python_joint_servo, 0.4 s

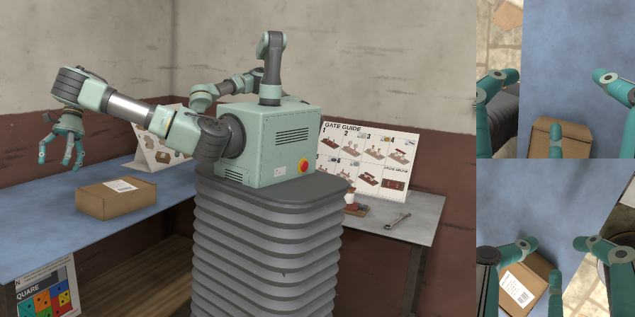R joints 110 25 -104 117 -127 89 62, 506 -60 180, 40 5 -91, -91 -10 -41, 50, tips 0 -33 147, 28 16 147, -29 17 146. L joints 118 44 -123 86 -129 133 31, 484 415 206, -26 39 -88, 71 70 10, 99, tips 0 58 147, 50 -29 147, -50 -29 147. Torso joints 339. Base. Camera -792 977 590, 67 -70 -25, -71 -70 6
right.servo_j([1.918, 0.434, -1.822, 2.036, -2.222, 1.553, 1.078])
right.gripper.move(0.050)
right.move_thumb(0.000, -0.033, 0.147)
right.move_index(0.028, 0.016, 0.147)
right.move_middle(-0.029, 0.017, 0.146)
left.servo_j([2.052, 0.770, -2.140, 1.495, -2.252, 2.320, 0.534])
left.gripper.move(0.099)
left.move_thumb(0.000, 0.058, 0.147)
left.move_index(0.050, -0.029, 0.147)
left.move_middle(-0.050, -0.029, 0.147)
torso.move(0.339)
base.move(0.000, 0.000, 0.000)

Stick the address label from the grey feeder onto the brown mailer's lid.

finish()
